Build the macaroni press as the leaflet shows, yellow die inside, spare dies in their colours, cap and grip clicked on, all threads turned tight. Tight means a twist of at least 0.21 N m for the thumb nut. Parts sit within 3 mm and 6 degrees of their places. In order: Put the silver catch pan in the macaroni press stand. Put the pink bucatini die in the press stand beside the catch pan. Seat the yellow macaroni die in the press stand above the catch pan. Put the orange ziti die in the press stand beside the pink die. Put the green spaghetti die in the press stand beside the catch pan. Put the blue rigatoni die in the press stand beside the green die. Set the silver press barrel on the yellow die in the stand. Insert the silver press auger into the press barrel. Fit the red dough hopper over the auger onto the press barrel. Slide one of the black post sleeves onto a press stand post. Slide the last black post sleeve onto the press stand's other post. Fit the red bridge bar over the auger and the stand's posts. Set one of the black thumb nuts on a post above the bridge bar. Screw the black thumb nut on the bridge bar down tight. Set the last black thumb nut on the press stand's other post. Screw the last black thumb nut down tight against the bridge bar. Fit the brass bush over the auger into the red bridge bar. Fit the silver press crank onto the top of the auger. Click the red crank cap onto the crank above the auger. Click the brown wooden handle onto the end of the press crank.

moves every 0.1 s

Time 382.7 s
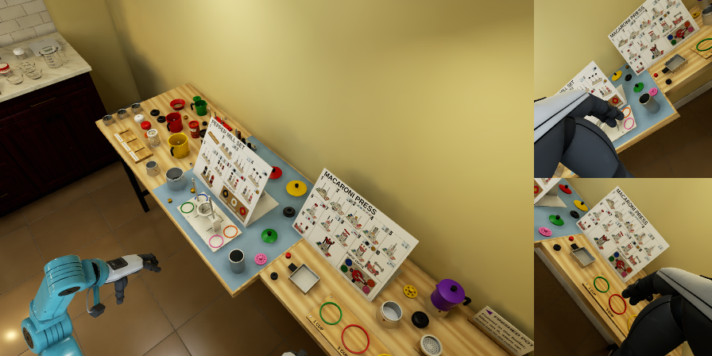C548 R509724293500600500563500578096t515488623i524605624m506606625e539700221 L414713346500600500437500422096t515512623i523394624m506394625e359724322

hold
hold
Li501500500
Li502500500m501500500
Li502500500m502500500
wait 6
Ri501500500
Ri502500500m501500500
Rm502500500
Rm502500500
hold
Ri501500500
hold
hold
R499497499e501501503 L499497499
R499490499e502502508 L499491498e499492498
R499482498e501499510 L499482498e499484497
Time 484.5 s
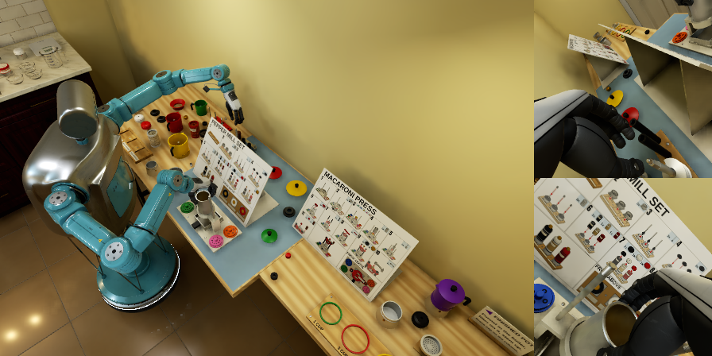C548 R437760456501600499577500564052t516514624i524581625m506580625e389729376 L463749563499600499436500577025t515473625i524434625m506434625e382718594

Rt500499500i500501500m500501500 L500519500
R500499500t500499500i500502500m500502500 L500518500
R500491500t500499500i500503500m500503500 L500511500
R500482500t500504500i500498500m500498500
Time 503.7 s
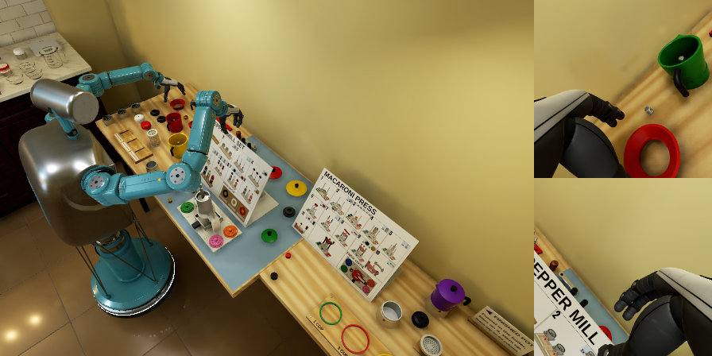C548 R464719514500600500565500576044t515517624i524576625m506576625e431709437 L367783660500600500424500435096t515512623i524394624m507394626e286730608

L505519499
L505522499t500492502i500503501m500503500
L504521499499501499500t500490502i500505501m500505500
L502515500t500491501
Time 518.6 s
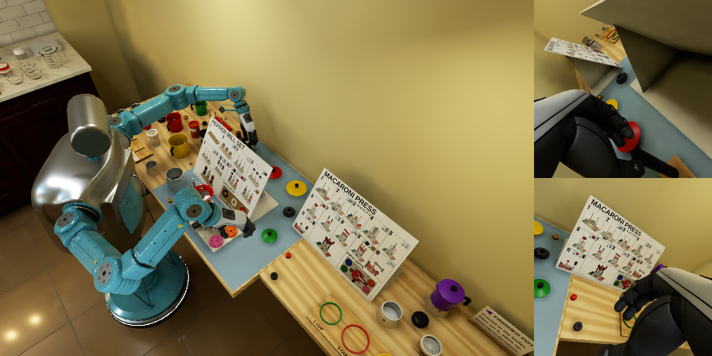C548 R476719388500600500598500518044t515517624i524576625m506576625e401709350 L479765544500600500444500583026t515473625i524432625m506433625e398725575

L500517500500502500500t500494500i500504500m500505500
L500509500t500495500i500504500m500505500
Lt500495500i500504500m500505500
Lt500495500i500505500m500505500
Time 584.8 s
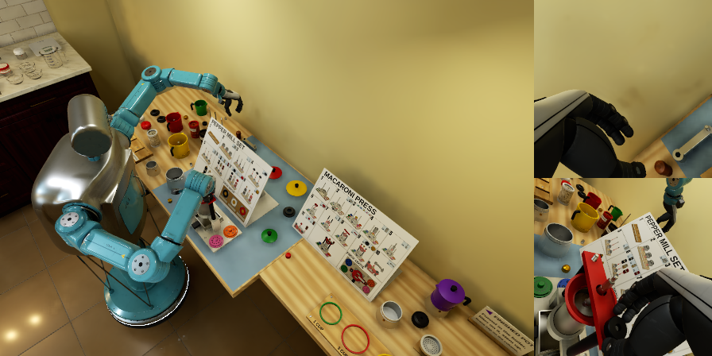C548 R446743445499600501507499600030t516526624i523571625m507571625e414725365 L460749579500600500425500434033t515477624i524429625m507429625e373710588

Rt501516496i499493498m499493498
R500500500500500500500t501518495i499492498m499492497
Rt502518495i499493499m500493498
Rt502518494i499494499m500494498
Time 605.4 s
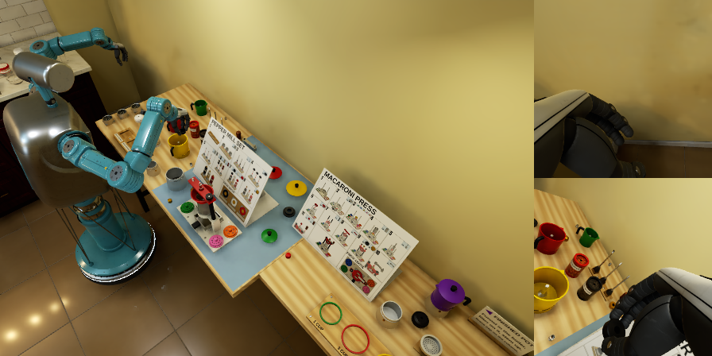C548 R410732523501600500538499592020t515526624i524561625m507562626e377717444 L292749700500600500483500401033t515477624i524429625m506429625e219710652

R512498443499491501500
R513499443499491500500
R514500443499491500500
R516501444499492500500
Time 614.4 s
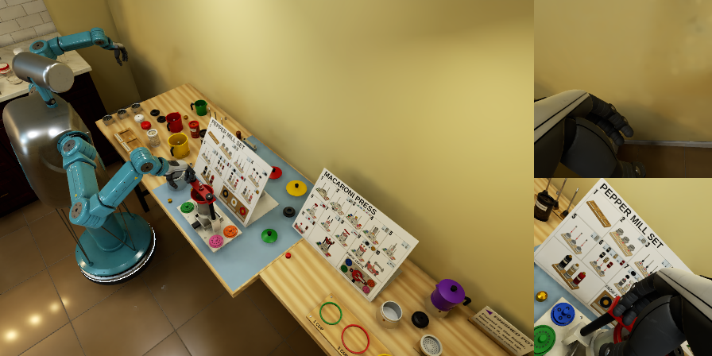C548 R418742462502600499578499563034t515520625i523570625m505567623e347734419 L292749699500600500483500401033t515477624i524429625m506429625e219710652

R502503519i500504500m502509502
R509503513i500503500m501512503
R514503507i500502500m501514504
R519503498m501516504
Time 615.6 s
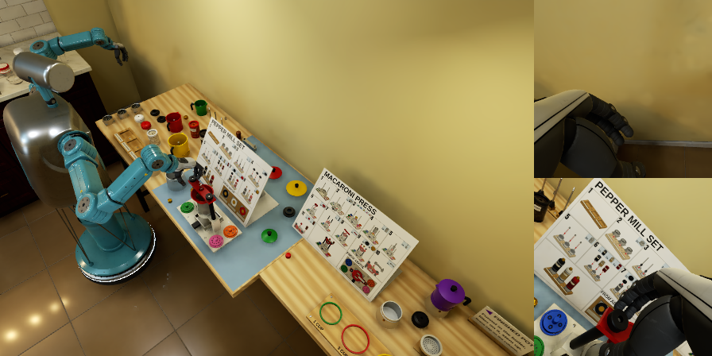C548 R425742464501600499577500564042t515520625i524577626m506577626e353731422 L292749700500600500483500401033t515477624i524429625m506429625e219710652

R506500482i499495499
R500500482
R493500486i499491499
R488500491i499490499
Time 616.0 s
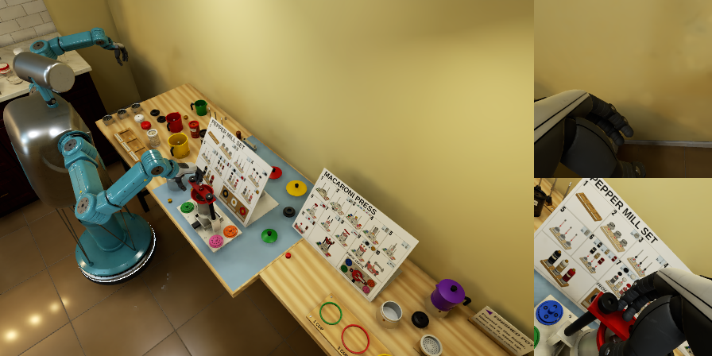C548 R426743458501600499577500564042t515520625i523579625m507575625e352731421 L292749700500600500483500401033t515477624i524429625m506429625e219710652

R488500494i500490499
R492499493
R502499495
R513500500i501503501
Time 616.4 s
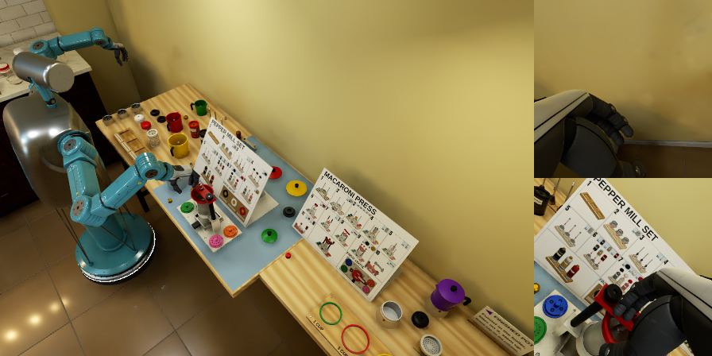C548 R424742455501600499577500564037t515520625i523569624m507575625e349732420 L292749700500600500483500401033t515477624i524429625m506429625e219710652

R517501508i501505501
R514500515
R507500522
R498502528i500501500e508501503
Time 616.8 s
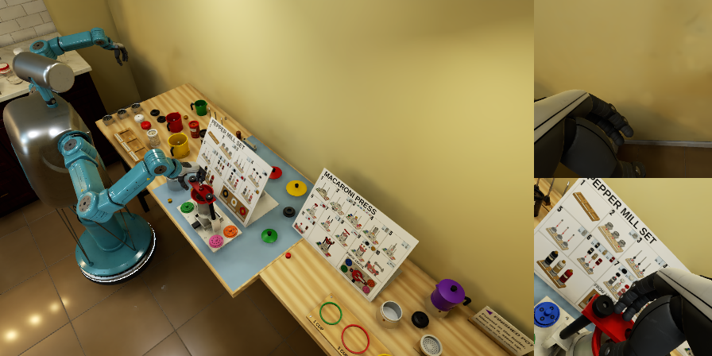C548 R429742461500600499577500564039t515520625i524574625m507575625e354730423 L292749700500600500483500401033t515477624i524429625m506429625e219710652

R494502524500489500500
R496501513500468500500
R499501503500453500500
R501501500500447500500
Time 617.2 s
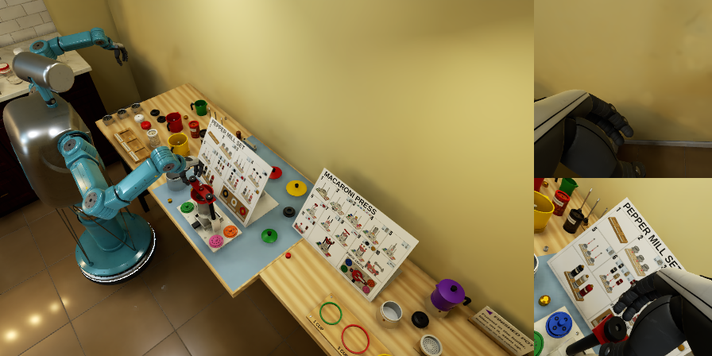C548 R428743467501600499547500588039t515520625i524574625m507575625e360728426 L292749700500600500483500401033t515477624i524429625m506429625e219710652

R501500500500446500500
R500499501500447500500
R500500500500456500500t500501500i500499500m500499500
R500500500500471500500t501508498i499496499m500497499
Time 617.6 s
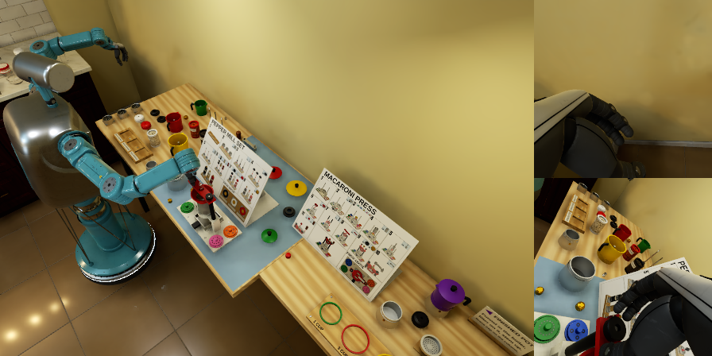C548 R428743467501600501477500597039t515520625i524574625m507574625e373722438 L292749700500600500483500401033t515477624i524429625m506429625e219710652

R500500500499483500500t500503500i500497500m500498500e509488513 Le500500499
R500501501499488500500t501505499i500498500m500498500e504486509
R500500500500488500500t501512498i499494499m499494499e502481507 Le500499499
R500501500500488500500t500501500i500499500m499500500e503480509
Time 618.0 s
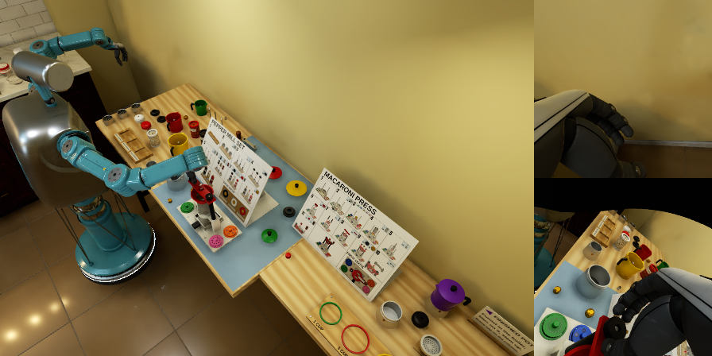C548 R428743467500600501456500590029t516527624i524570625m506571625e376717442 L292749700500600500483500401033t515477624i524429625m506429625e218709652

R500500500500489500500t499496501m500499501e502480509
R500499500499489500500t499494501e502481511
R500500500499488500500e502481513
R500501499500491500500t500499500
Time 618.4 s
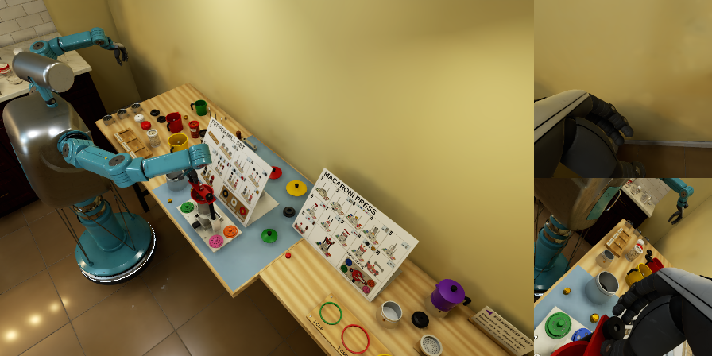C548 R428743467501600501441500581032t515523625i524570625m506570626e377708447 L292749700500600500483500401033t515477624i524429625m506429625e219710652

hold
hold
Rt500501500m500499500
Rt500506500i500496500m500494500
hold
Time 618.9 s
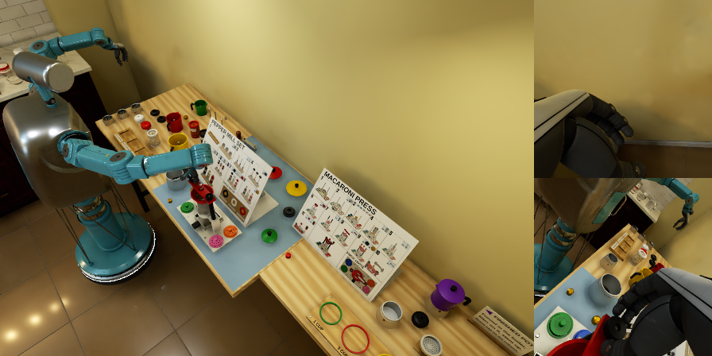C548 R428743467501600501439500579030t515524624i524569625m506568626e378707448 L292749700500600500483500401033t515477624i524429625m506429625e219710652

Rt500505500i500495500m500494500
Rt500500499i500495500m500494500
Ri500495500m500499499
Rt500502500i499500500m500498499
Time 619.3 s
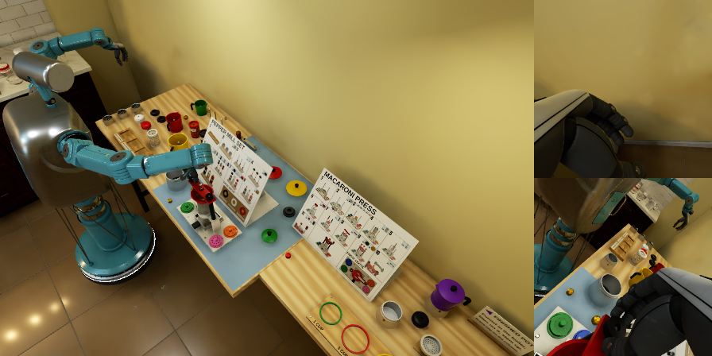C548 R428743467501600501439500579023t515526624i524564626m507563626e378708448 L292749700500600500483500401033t515477624i524429625m506429625e219710652

R500500499t501513497i499497498m500494497
Rt502522494i499492497m499489496
Rt502519494m499490496
hold
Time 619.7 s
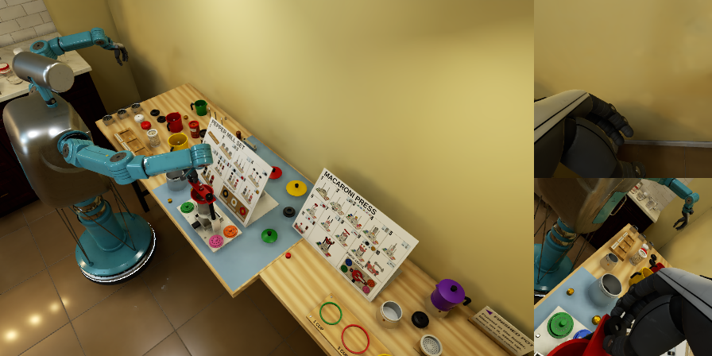C548 R428743467501600501439500579019t515529624i524563625m506563626e378708448 L292749700500600500483500401033t515477624i524429625m506429625e219710652

R500500500500512500500m500490496
R500500500499531500500t501517495e483525469
R500500500500544500500
R500500500500548500500t502519494i498493498m499489496
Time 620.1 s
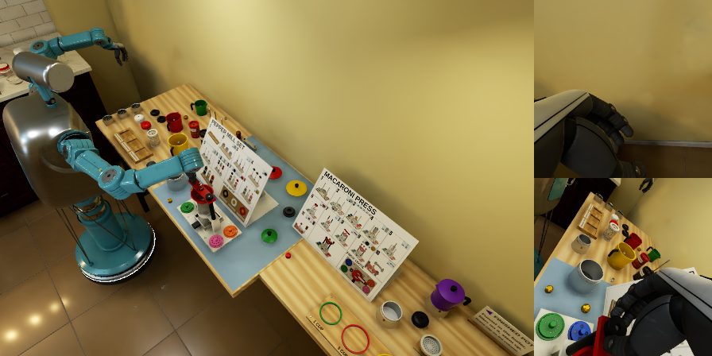C548 R428743467501600500479500598019t515529624i524563625m507563626e372716438 L292749700500600500483500401033t515477624i524429625m506429625e219710652

R500500500500549500500t502521493i498491497m499488495e478546473 Le500500499
R500500500500550500500t503524492i498490497m499487494e477537478 Le500500499
R500499500500550500500t503525491
R500499500500549500500
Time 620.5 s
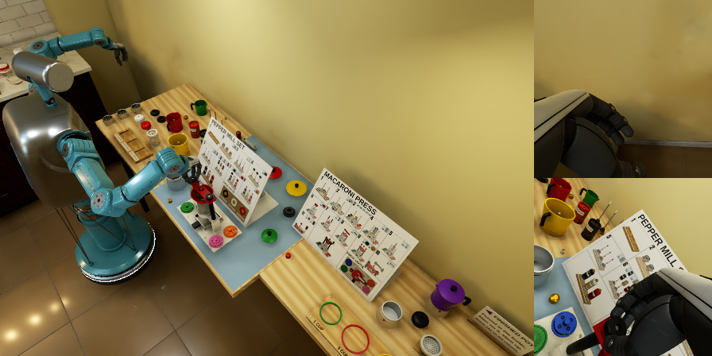C548 R428743467500600498548501588019t515529624i524563625m506563625e363732429 L292749700500600500483500401033t515477624i524429625m506429625e218710652

R500499500501548499500
R500499500501548499500
R500499501501537500500
R501499501501518500500
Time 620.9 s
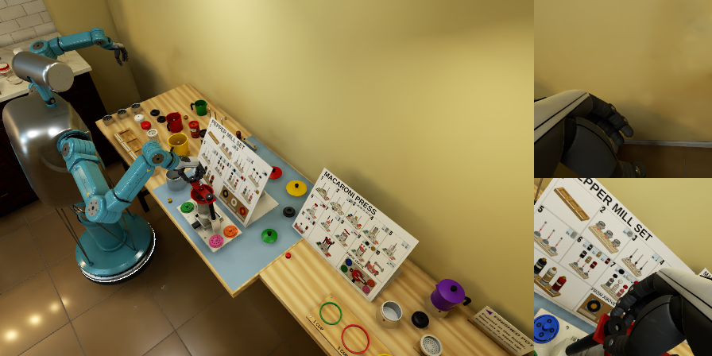C548 R428743467501600499588500547019t515529624i524563625m506563625e357737425 L292749700500600500483500401033t515477624i524429625m506429625e219710652

hold
hold
R501499500500522501500
R501499500500541501500
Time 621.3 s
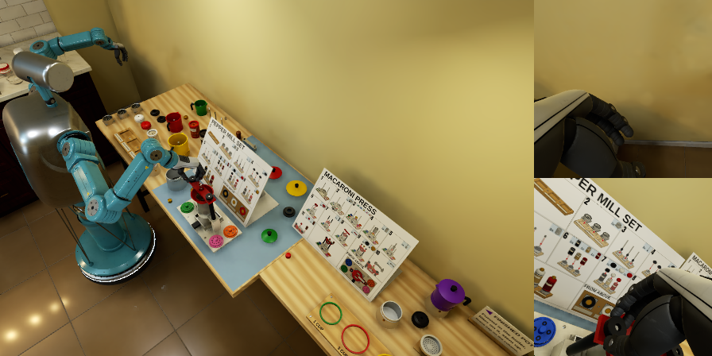C548 R428743467500600499596500527019t515529624i524563625m506563625e357737425 L292749700500600500483500401033t515477624i524429625m506429625e219710652

R501499501500533500500
hold
R501499500
R501499500500500500500
hold
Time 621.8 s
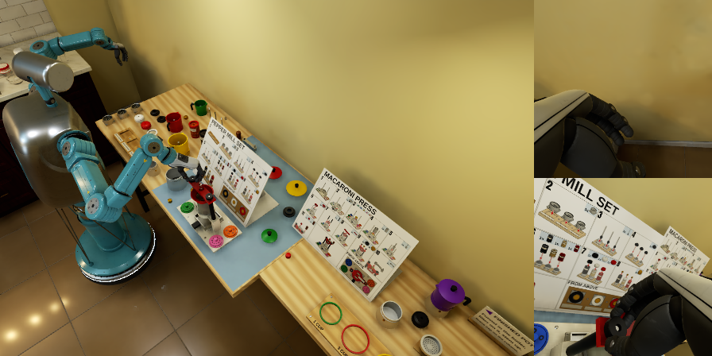C548 R428743467500600499600500507019t513529624i524563625m506563625e358735425 L292749700500600500483500401033t515477624i524429625m506429625e219710652

Rt503513497i499495499m500493498
Rt501500500i500499500m500499500
Rt500499500i500501500m500501500
Rt500499500i500502500m500502500
Rt500499500i500503500
Rt500499500i500503500m500503500
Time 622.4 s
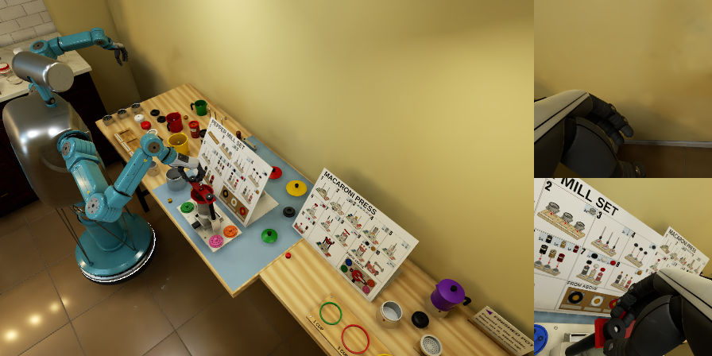C548 R428743467500600499600500507024t512526624i525565625m506565626e358735425 L292749700500600500483500401033t515477624i524429625m506429625e219710652

Rt502497500i500505500m500505500
hold
Rt502498500i499503500m501503500
hold
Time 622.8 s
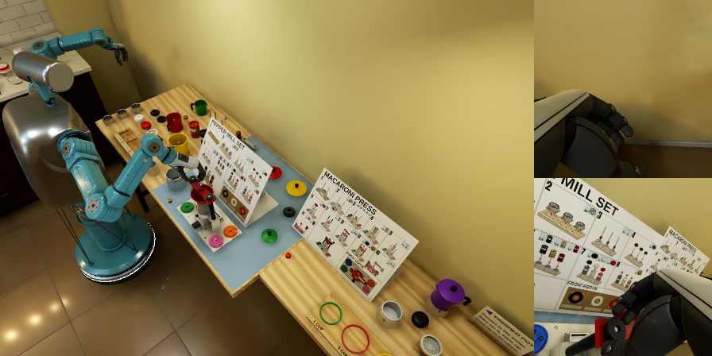C548 R428743467500600499600500507031t514523624i524569625m506570626e358735425 L292749700500600500483500401033t515477624i524429625m506429625e219710652

R500500500500489500500t501500500
R499501500500470500500
R499501499500456500500e499506500
R500500499500451500500
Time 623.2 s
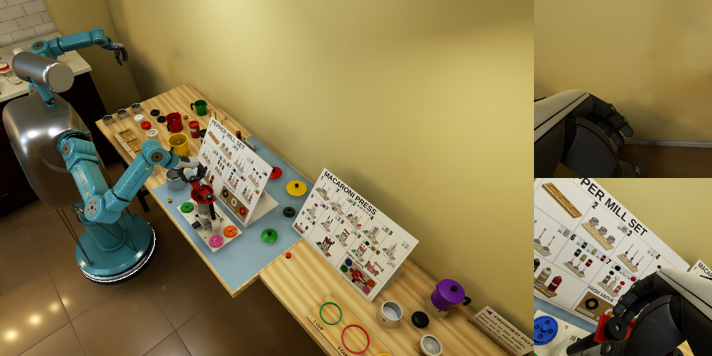C548 R427743467500600499587500550032t515523624i524570625m507570626e357736425 L292749699500600500483500401033t515477624i524429625m506429625e219710652

R501499500500450500500
R501499500500450500500
R500500500500450500500
R500500500500450499500
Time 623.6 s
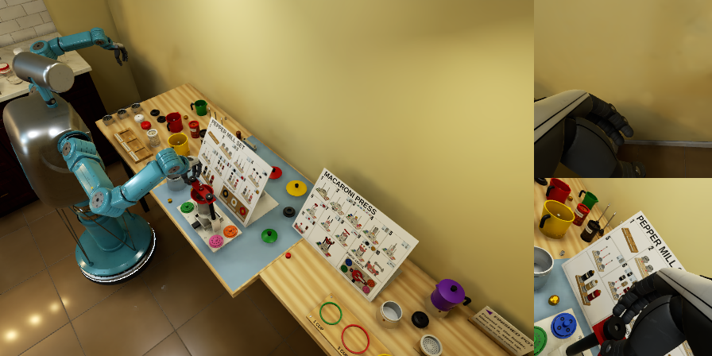C548 R428743467500600500532500595032t515523624i524570625m507570626e363731428 L292749700500600500483500401033t515477624i524429625m506429625e219710652

R500501500500450499500
R500500500500450500500
R500500500500458500500
R500500501500471499500
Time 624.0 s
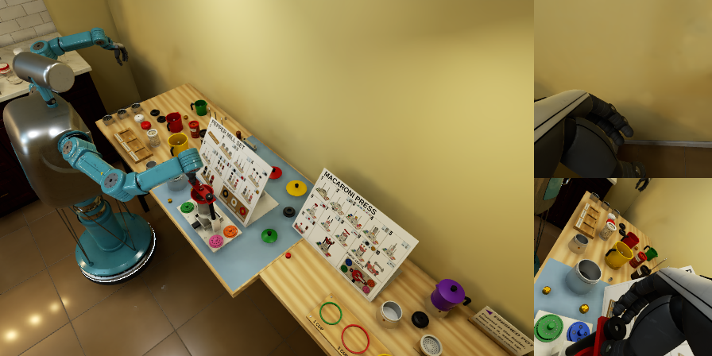C548 R428743467500600501469499595032t515523624i524570625m507570626e373720438 L292749700500600500483500401033t515477624i524429625m506429625e219710652

R500500500499481499500e510485515
R500500500499484500500e506481513
R500500500500485500500e504477512
R500500500500485500500e504476514
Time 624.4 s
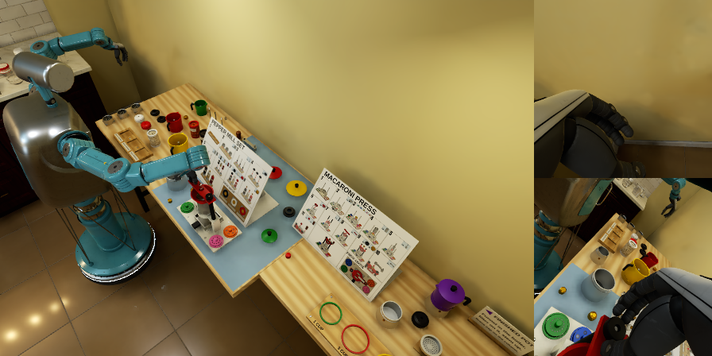C548 R428743467501600501447499585032t515523624i524570625m507570626e376713444 L292749700500600500483500401033t515477624i524429625m506429625e219710652

R500500499499486500500e503479515
R500501499499492500500
hold
R500501499500500500500
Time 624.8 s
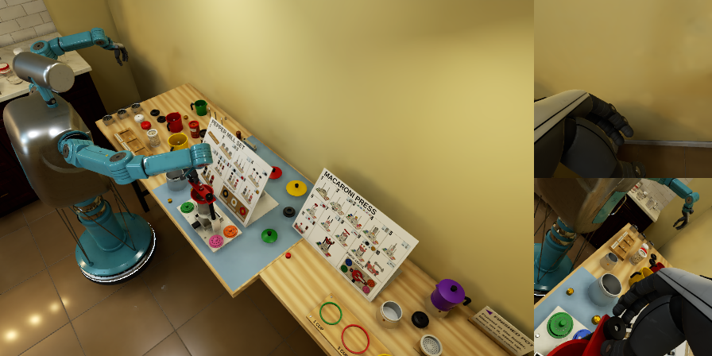C548 R428743467501600501439500579032t515523624i524570625m507570626e377707448 L292749700500600500483500401033t515477624i524429625m506429625e219710652

Rt500503500i500498500m500496499
Rt500505500i500496500m500494499
Rt500505500i500496500
Rt500505500i500496500m500495500
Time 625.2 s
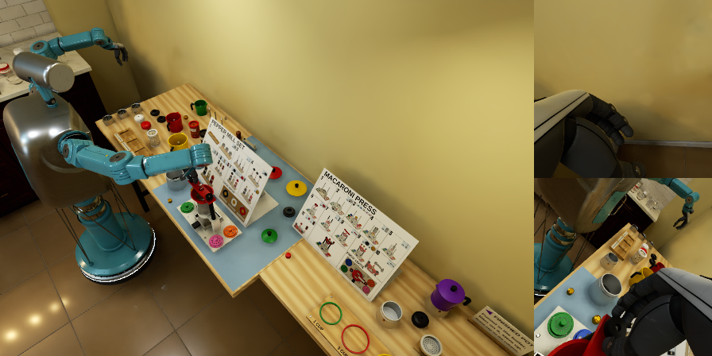C548 R428743467501600501439500579023t515527624i524566625m507565625e377708448 L292749700500600500483500401033t515477624i524429625m506429625e219710652

Rt500505500i500496500m500499500
Rt500499500i500496500m500501500
Rt501509497i500497499m500496498
Rt502518494i499493497m499491496
R500500500500503500500t502519494i499493497m499491497
R500500500500522500500i499492498
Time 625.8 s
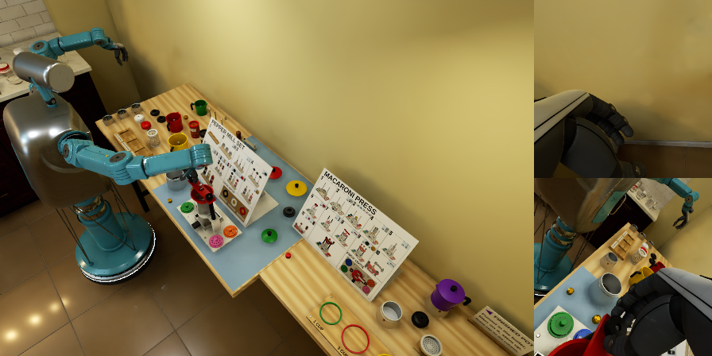C548 R428743467501600500440500580019t515530624i524564625m506563624e377708447 L292749700500600500483500401033t515477624i524429625m506429625e219710652

R500500501500542500500e480536461
R500500501500553500500t503518495i498492498m500492497
R501499500500552500500t505522493i498492497m500491496
R501499500501535500500t507522493i498491497m500489496e486533483
